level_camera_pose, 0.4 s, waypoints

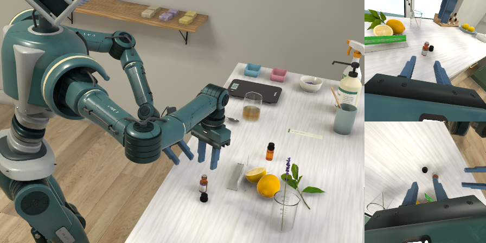R 141 857 1402, 0 100 1, -70 0 72, 38. L 77 932 1537, 58 31 -75, -79 0 -61, 46. Camera 994, 4 46 89, 100 -8 0
R535714601500600501430500572038 L519733634558531425421500439046

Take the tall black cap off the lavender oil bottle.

R535713601500600501430500572038
